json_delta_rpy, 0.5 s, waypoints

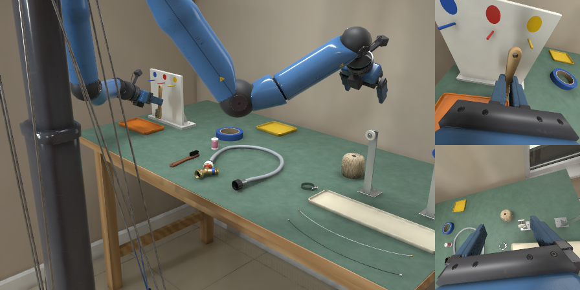R 602 -481 337, 68 21 -70, 12 -98 -18, 94. L 546 458 127, 91 2 -42, 2 -100 0, 14. Base. Camera -590 -1169 666, 63 69 -35, 74 -67 0

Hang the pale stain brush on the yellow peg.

{"right": {"position": {"x": -0.1, "y": 0.0, "z": 0.0}}, "left": {"position": {"x": 3.4, "y": -13.2, "z": 2.6}, "rotation": {"roll": -0.1, "pitch": -1.1, "yaw": -0.3}, "grip": 0.00}}
